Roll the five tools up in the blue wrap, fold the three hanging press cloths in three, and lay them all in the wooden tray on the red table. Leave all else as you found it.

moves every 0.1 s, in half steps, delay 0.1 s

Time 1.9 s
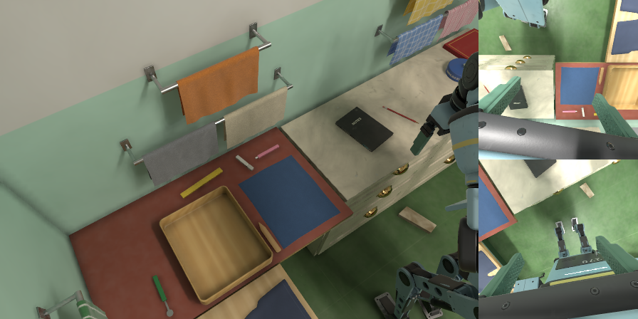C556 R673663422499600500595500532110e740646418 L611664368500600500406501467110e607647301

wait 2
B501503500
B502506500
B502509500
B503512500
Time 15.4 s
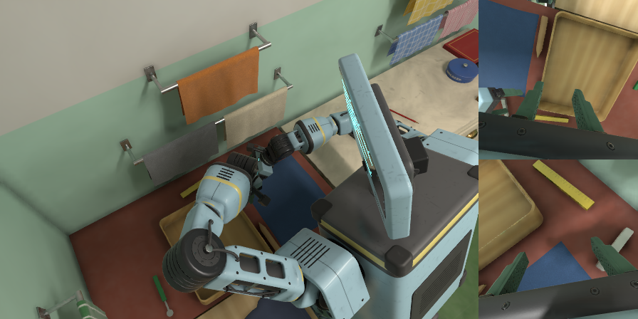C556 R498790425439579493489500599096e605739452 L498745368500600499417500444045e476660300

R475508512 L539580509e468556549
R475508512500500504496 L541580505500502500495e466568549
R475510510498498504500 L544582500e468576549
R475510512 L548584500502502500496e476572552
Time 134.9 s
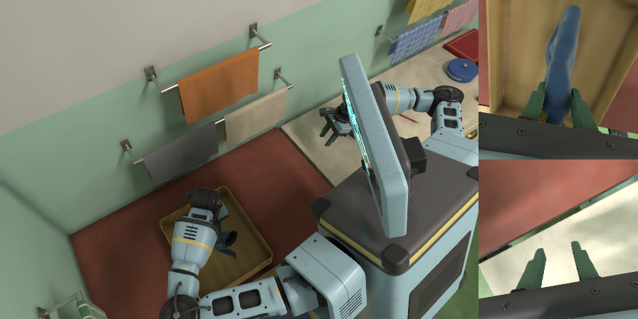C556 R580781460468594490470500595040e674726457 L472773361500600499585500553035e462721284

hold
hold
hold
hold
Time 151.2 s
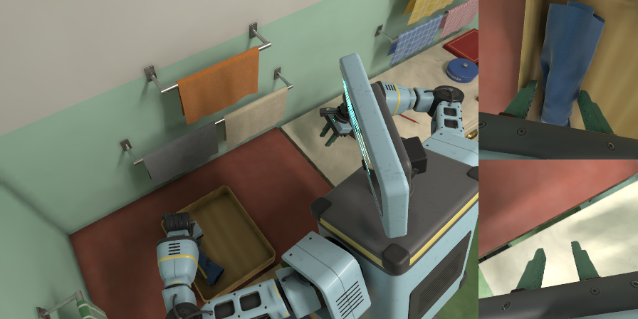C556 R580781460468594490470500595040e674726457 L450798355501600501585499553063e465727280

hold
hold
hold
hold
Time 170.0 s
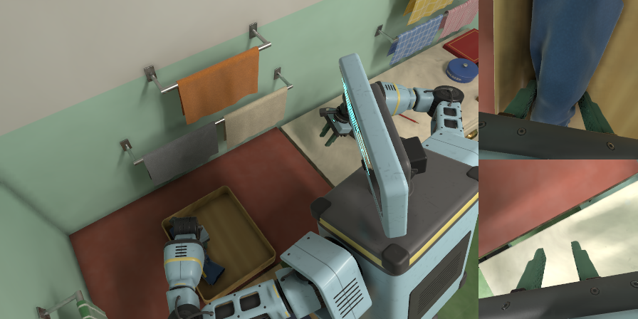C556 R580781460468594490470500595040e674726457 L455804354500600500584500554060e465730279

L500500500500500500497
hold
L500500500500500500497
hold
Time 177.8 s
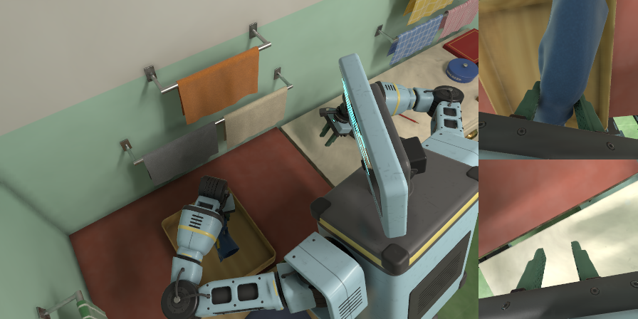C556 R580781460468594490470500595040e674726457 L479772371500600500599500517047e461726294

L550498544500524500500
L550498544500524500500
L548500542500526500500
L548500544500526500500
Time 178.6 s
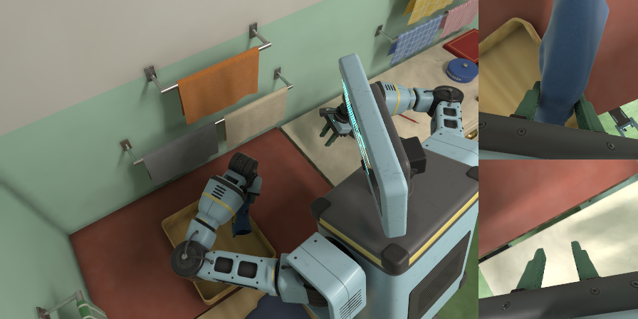C556 R580781460468594490470500595040e674726457 L502772391500600500597500476047e464730324

L546500546500526498500
L548502550500528498500
L547502556502530500500
L547508560502530500500
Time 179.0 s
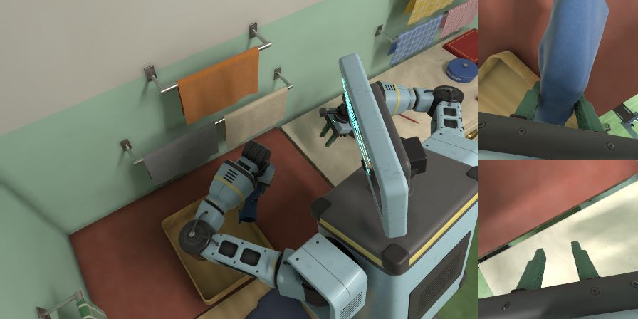C556 R580781460468594490470500595040e674726457 L511772401500600500591499458047e468729335

L550510562500532500500
L548512564500534500500
L546514562502532500500
L543516558502530500500
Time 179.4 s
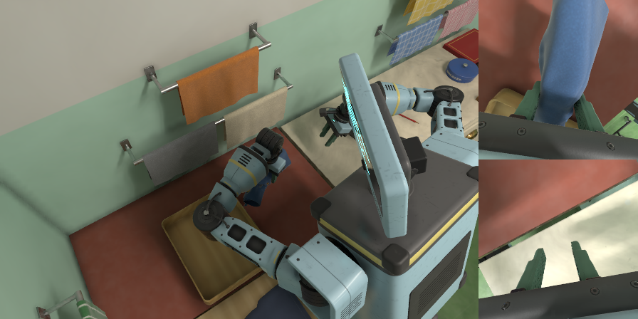C556 R580781460468594490470500595040e674726457 L523775416500600499576499435047e478730353

L541518555502530500500
L536522549502526500500
L530524542502522500500
L525524532500518498500
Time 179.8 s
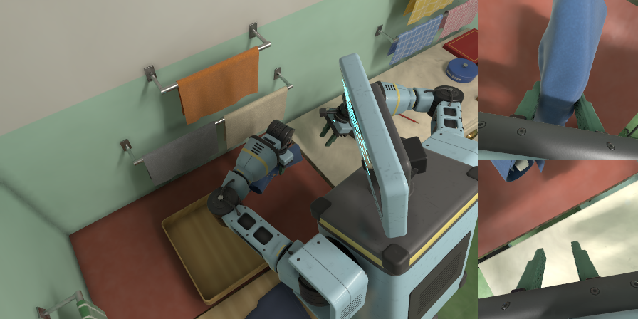C556 R580781460468594490470500595040e674726457 L531780427500600500561500421047e487730363

L520528520500514498500
L519542506502510500500
L520556496502508500500
L519562486
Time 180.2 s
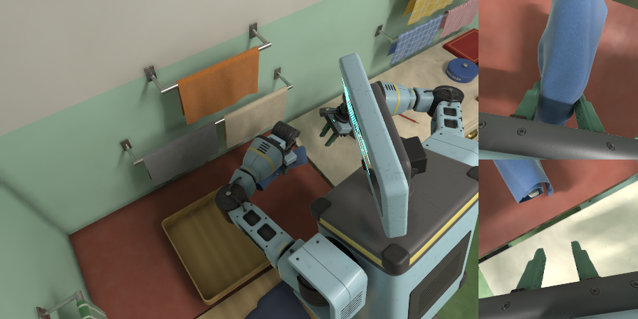C556 R580781460468594490470500595040e674726457 L536789429501600500553500415047e492735365

L518558480
L521552468500500500500
L523542462
L521530464
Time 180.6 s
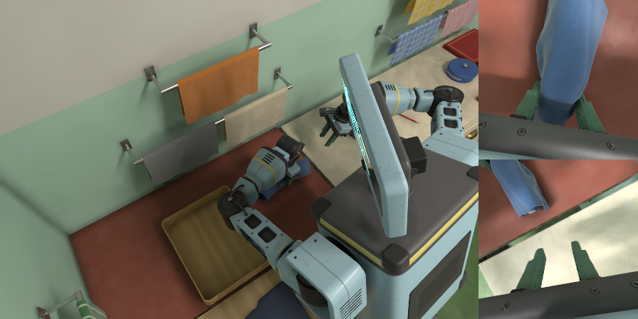C556 R580781460468594490470500595040e674726457 L541801423501600500553500415047e492741362

L518518472
L509508485
hold
hold
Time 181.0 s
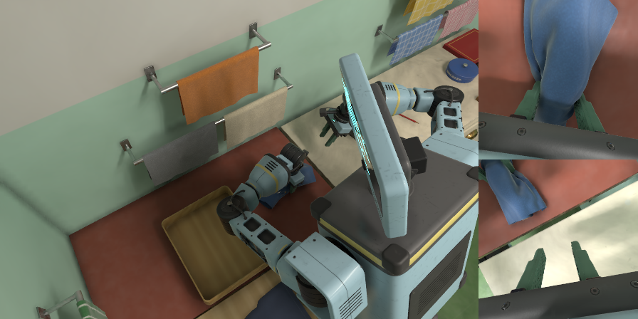C556 R580781460468594490470500595040e674726457 L543803419501600500553500415047e491743361

hold
hold
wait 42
L500506500498500502490
L500510500498500502513
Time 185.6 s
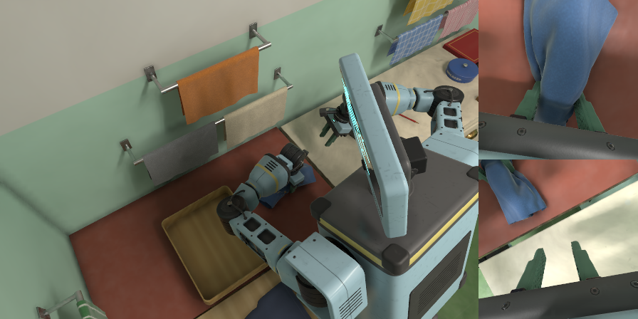C556 R580781460468594490470500595040e674726457 L543803420501600500553500415047e492743361

hold
L500502500
hold
L500502500500500500510
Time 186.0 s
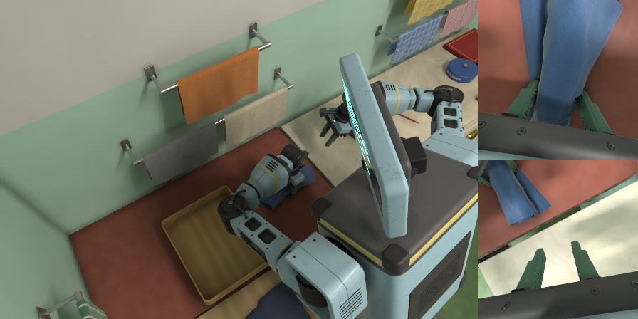C556 R580781460468594490470500595040e674726457 L543804420500600499553500415060e492744361

hold
L500500500
L498490500
L500476500
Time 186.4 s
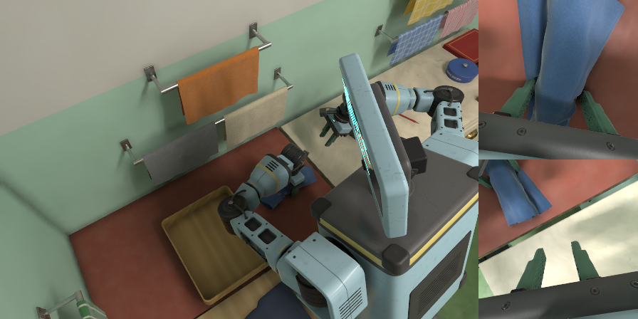C556 R580781460468594490470500595040e674726457 L543804420500600499553500415070e492743361

L500462502
L500454500
L494462499
L488474497500500500496
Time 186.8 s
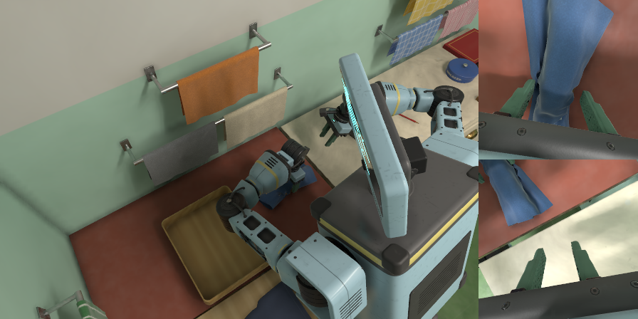C556 R580781460468594490470500595040e674726457 L543796419500600500553500415070e490739362

L479474494
L473470490500500500496
L469472491
L469476491500500500497
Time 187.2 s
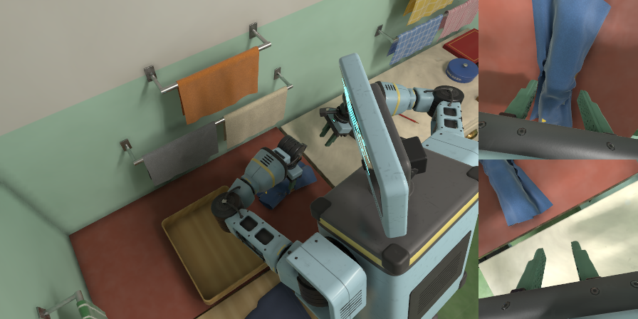C556 R580781460468594490470500595040e674726457 L538791418500600500553500415062e487737360

L469482489
L469490487500500500492
L467496485
L465498485500500500492
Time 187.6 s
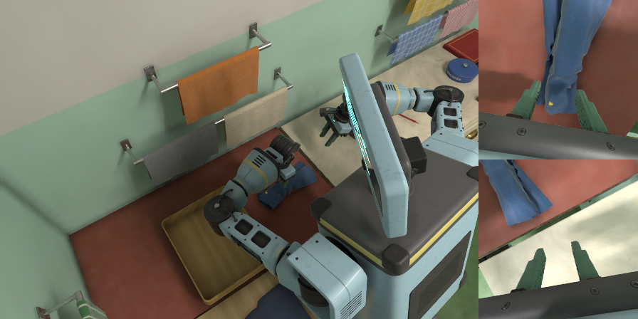C556 R580781460468594490470500595040e674726457 L531787415500600500553500415051e481734354

L465500485
L465500485498500500497
L471500486
L479500490
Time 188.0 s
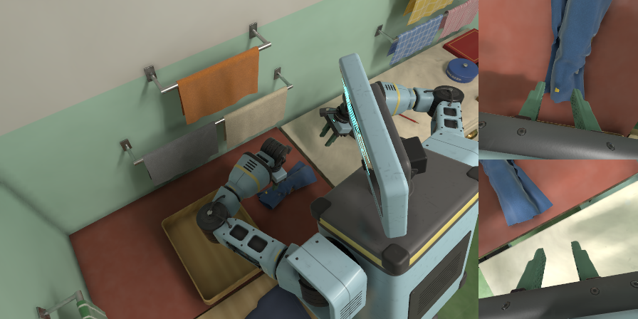C556 R580781460468594490470500595040e674726457 L524787412500600499553500415040e477734350

L490500495
hold
hold
R487502493502496496500
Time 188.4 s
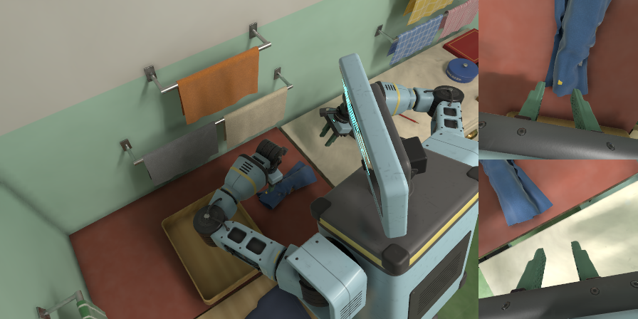C556 R580781460468594490470500596040e674726457 L521787411500600499553499415040e476733348

R475502486503494492497
R462504481507490487500
R454506476509488485500
R449506472507488485500
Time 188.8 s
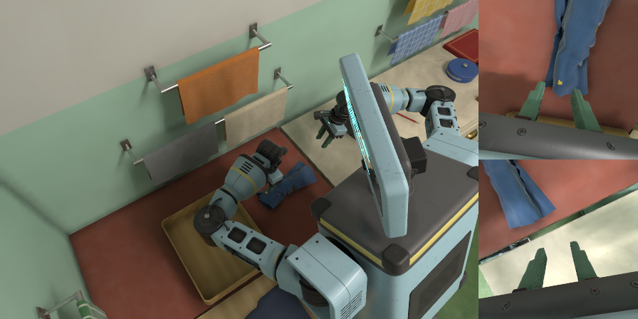C556 R575781457474596491466500594037e666727460 L521787411500600499553499415040e476733348

R451506472507486483500
R452506474509486483500
R450508474509486483497
R449506472509486483500
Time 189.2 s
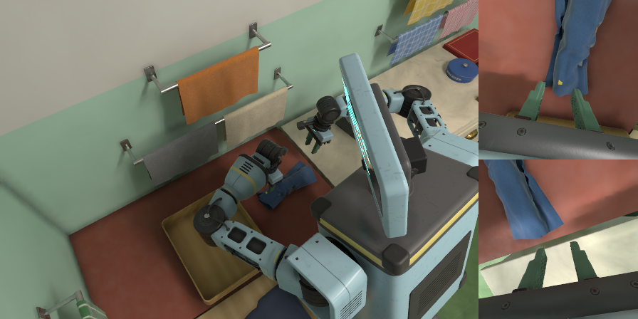C556 R564783451487599494456499590037e648730463 L521787411499600499553499415040e476733348

R454506474509488485500
R462504479507490489500e435492496
R475502486503492492500
R487500493502496496500
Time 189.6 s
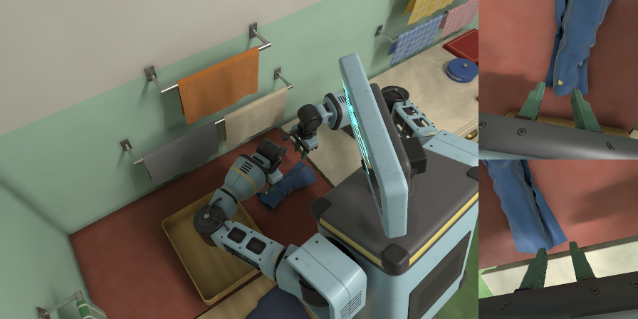C556 R554784446498600499448500585034e630729462 L521787411500600499553499415040e476734348

hold
hold
R499508506 L491506509502500500500
R497516512 L479514516502500500496
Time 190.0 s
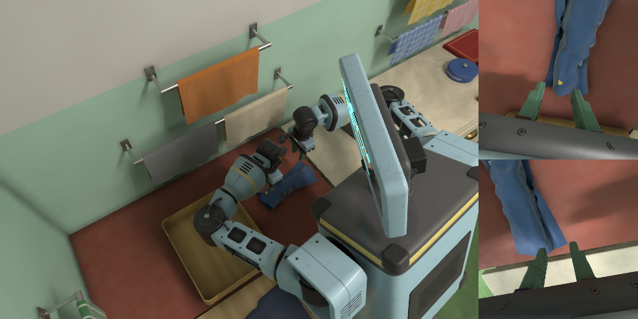C556 R552784445500600500447500585034e627729462 L521787411500600499553499415040e476734348

R495526514 L472522521
R493532517500502500500 L470528523500500498496
R495538514 L475534518
R497540510 L483536514502500500500
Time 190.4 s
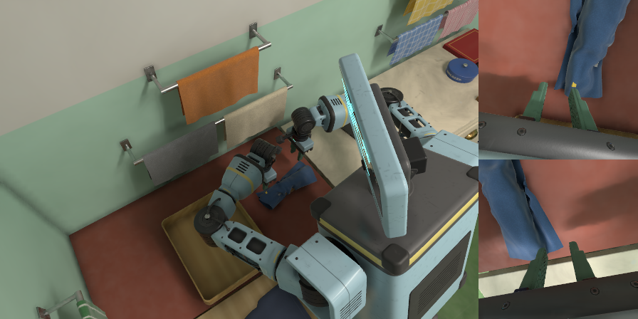C556 R551789448500600500447500585034e627731461 L515791416500600500553500415034e476735348

R497544506 L489538509
R498546504 L492538505
R500538502 L496532502
R500526502 L498522502
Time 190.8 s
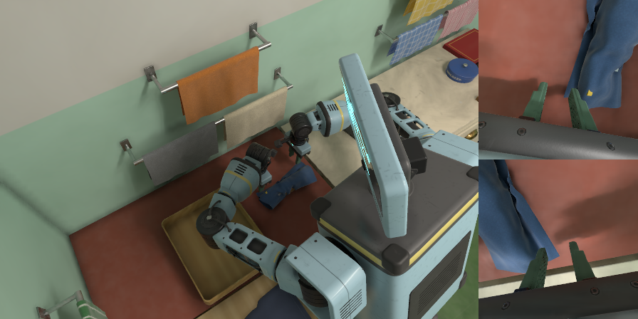C556 R551799450500600500447500585034e626736460 L512799418500600500553500415034e477738348

R500514500 L500512500
hold
hold
R500502500 L500502500
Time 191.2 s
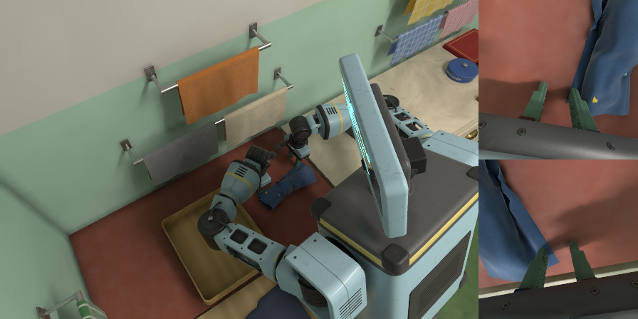C556 R551803450500600500447500585034e626737459 L512802418500600500553500415034e478740348

R498504502 L500506500
R498506500 L500508500
R500508500 L500508500
R500508500500498500500 L500508500
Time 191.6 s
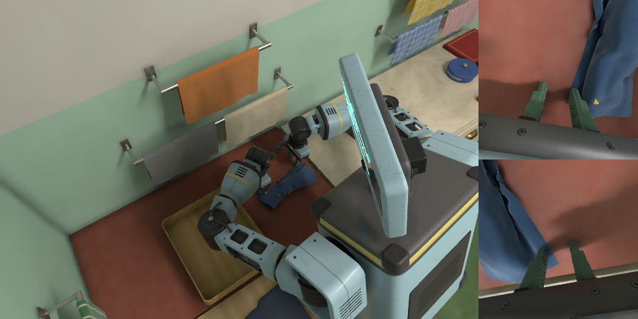C556 R551804450500600500447500585034e626738459 L512804418500600500553500415034e478740348

R500506500 L500506500
hold
hold
hold
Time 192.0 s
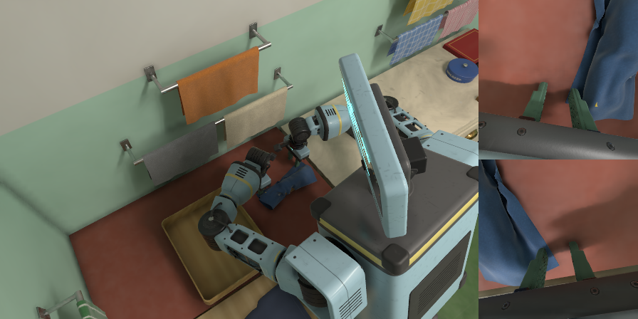C556 R551805450500600500446500584034e626738459 L512805418500600500553500415034e478741348

hold
hold
L500502500
R500504500 L500504500
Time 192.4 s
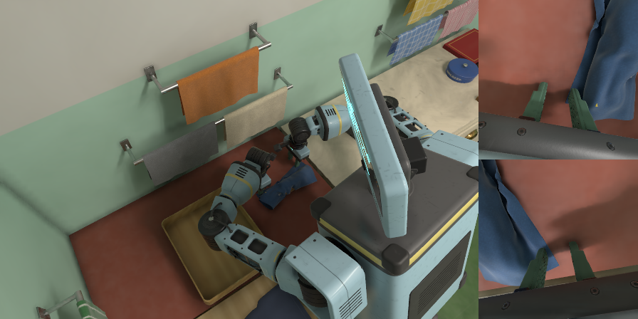C556 R551805450500600500446500584034e626738459 L512805418500600501553500415034e478741348

R500506500 L500506500498500500500
R500506500 L500506500
R500508500
hold
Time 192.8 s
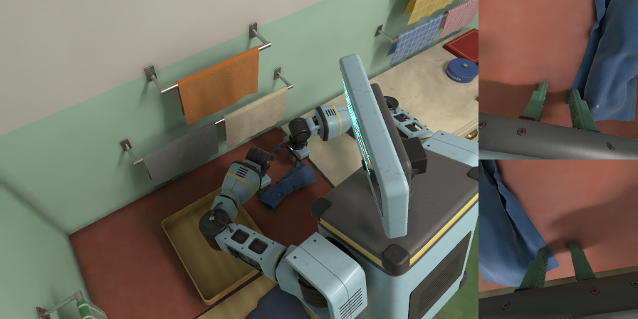C556 R551805450500600500446500584034e626739459 L512805418500600500553500415034e479741348

R500506502 L498506502
R498506504 L495506506
R496506504 L491506511
R497506506 L489506513
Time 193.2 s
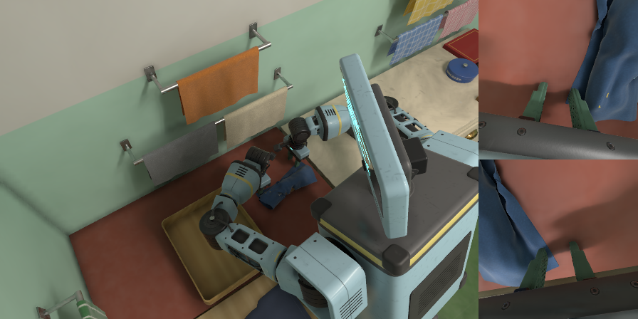C556 R550805451500600500446500584034e625739459 L511805419500600499553499415034e479741349

R497504506 L491506515
R497504506 L491504515
R497506506 L491504513
R497506506 L491506513
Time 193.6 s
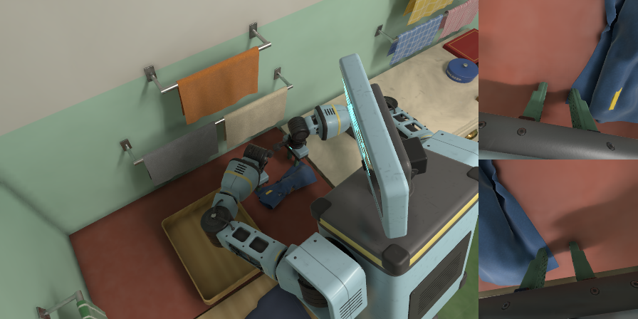C556 R550805452500600500446501584034e625739459 L510805422500600499553499415034e480740351

R497504506 L491506513
R497506506 L491506513
R497506506 L491506513
R497506506 L491506513
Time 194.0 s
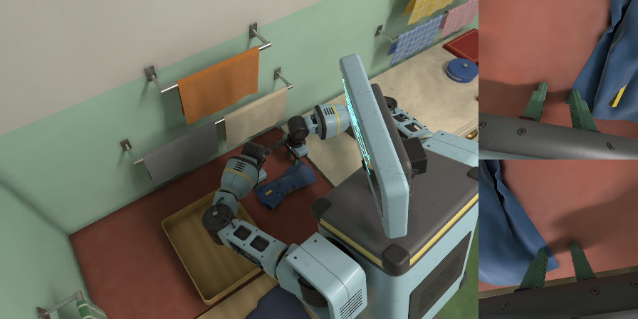C556 R549805453500600500446501584034e624739459 L508805424500600499553499415034e481740352

R497506506 L491506511
hold
hold
hold
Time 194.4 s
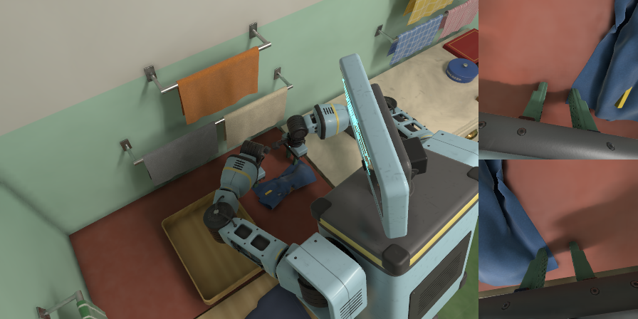C556 R549805453500600500446501584034e624738458 L507805426500600499553499415034e482740353

hold
hold
hold
hold
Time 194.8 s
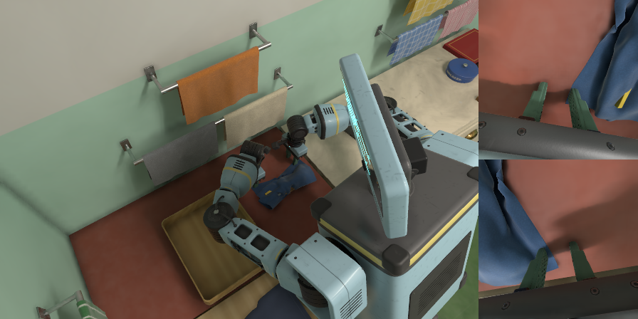C556 R549805453500600500446500584034e624738458 L507805426500600499553499415034e482740353

hold
hold
hold
hold
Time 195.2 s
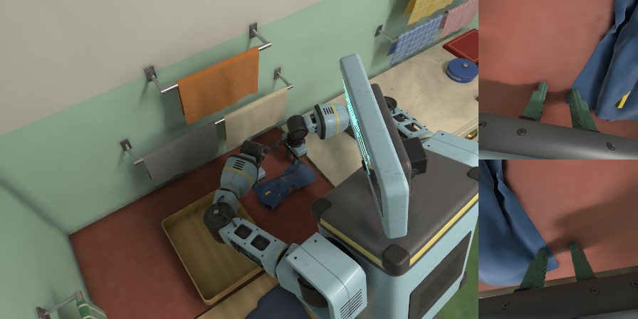C556 R549805453500600500446500584034e624738458 L507805426500600499553499415034e482740353

hold
hold
hold
hold
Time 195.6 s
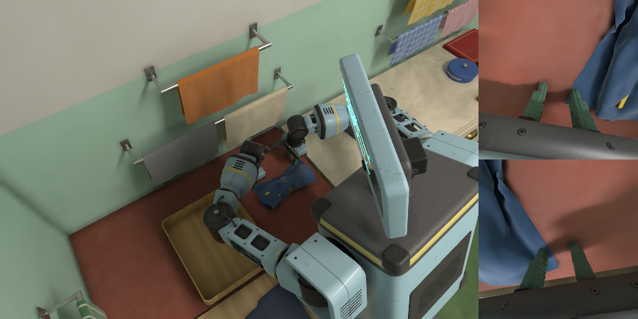C556 R549805453500600500446500584034e624738458 L507805426500600499553499415034e482740353

hold
hold
hold
hold
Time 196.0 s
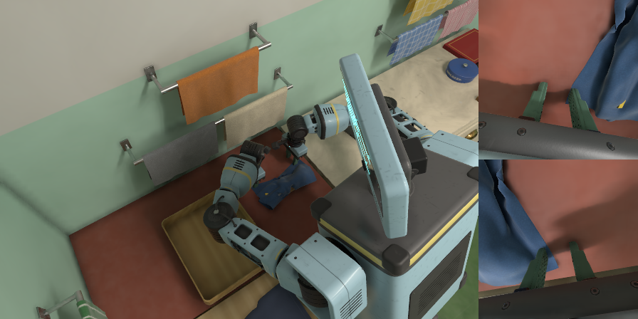C556 R549805453500600500446500584034e624738458 L507805426500600499553499415034e482740353

hold
hold
hold
hold
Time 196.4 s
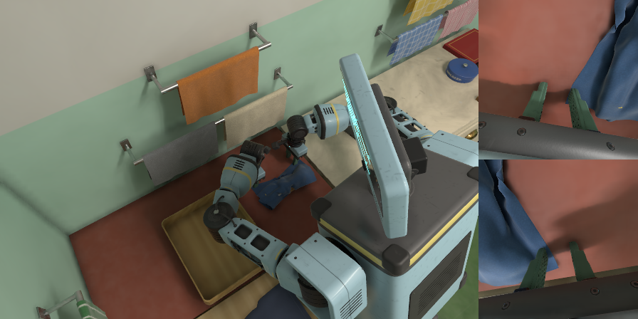C556 R549805453500600500446500584034e624738458 L507805426500600499553499415034e482740353

hold
hold
hold
hold
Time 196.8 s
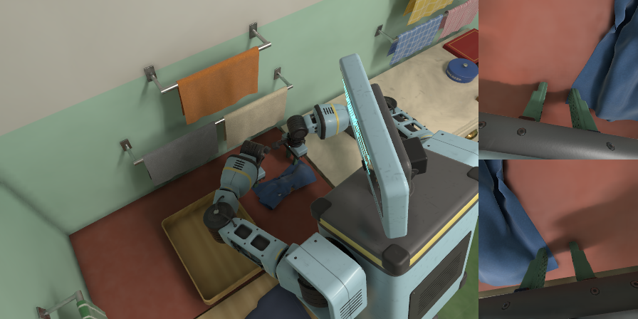C556 R549805453500600500446500584034e624738458 L507805426500600499553499415034e482740353

hold
hold
hold
hold
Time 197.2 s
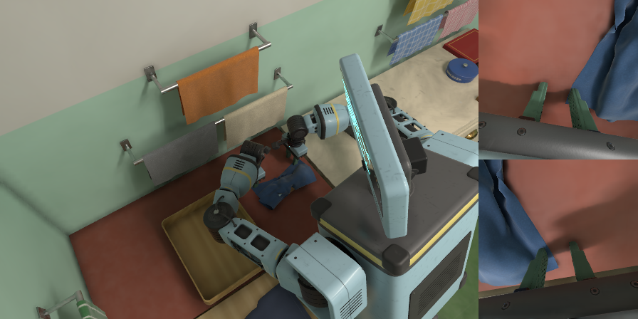C556 R549805453500600500446500584034e624738458 L507805426500600499553499415034e482740353

hold
hold
hold
hold
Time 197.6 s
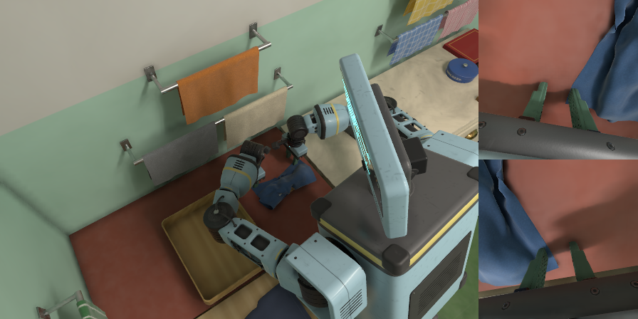C556 R549805453500600500446500584034e624738458 L507805426500600499553499415034e482740353

hold
hold
hold
hold
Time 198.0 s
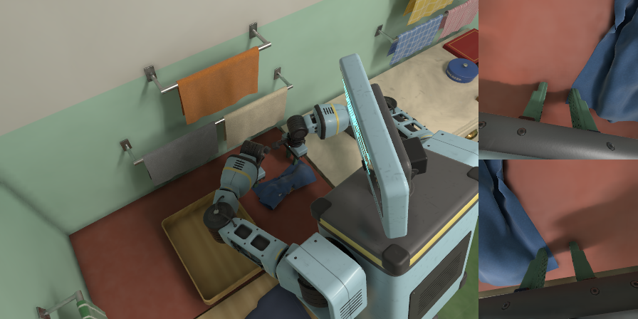C556 R549805453500600500446500584034e624738458 L507805426500600499553499415034e482740353

hold
hold
hold
hold
